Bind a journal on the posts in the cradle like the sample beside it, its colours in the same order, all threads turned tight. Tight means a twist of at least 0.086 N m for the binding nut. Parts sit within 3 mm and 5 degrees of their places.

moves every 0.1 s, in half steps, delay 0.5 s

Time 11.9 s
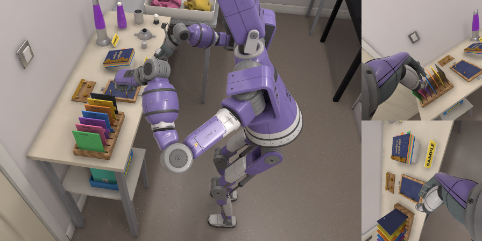C549 R465751553434526429482586548022t515528624i521565626m504565625r488566622e571741591 L453711470486598514589519459012t515466624i524439626m506439626r490460566e501706389

L484526508491556524500e507488489
L480524505495552527500e509490489
L475520502496546531500e509490489
L472518499498538532500e509492489
L469514496500532532500e509492489
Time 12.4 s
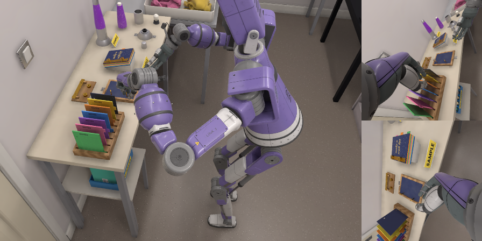C549 R465751553434526429482586548022t515528624i521565626m504565625r488566622e571741591 L452721473477597504546514412012t515466624i524439626m506439626r490460566e503702387

L468512494500528532500e508492491
L467510490498524532500e506492492
L468508488500520530500e506492492
L470506487498514526500e506494494
L473502488500510523500e506494494
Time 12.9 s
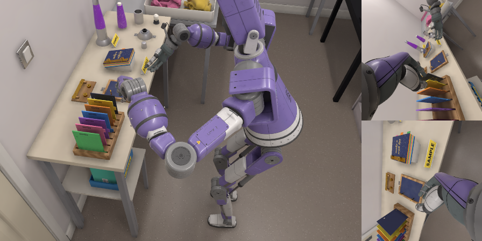C549 R465751553434526429482586548022t515528624i521565626m504565625r488566622e571741591 L445726475456589513503516401012t515466624i524439626m506439626r490460566e505700384

L477504489499508522500e506496494
L479506488498506518500e504496494
L484500491498504513500
L490500495499502509500
L495500498
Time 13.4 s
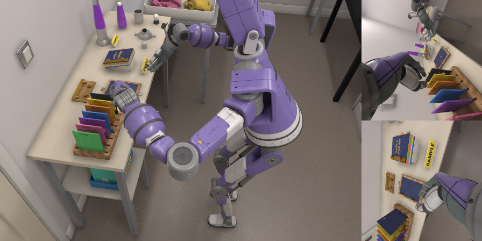C549 R465750553434526429482586548022t515528624i521565626m504565625r488566622e571741591 L435727472436574523480513403012t515466624i524439626m506439626r490460566e507698382

L497500499501500502500
hold
hold
L500514500
L501534502
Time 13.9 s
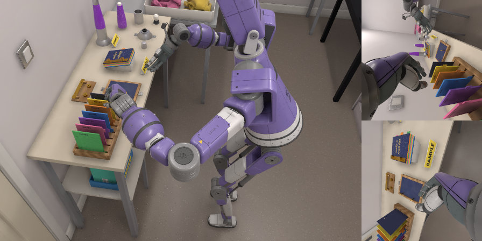C549 R465751553434526429482586548022t515528624i521565626m504565625r488566622e571741591 L431728470429567524476509403012t515466624i524439626m506439626r490460566e507698381

L501554502
L501568502
L498570501e498524507
L492562503e495522510
L485546505e491520516
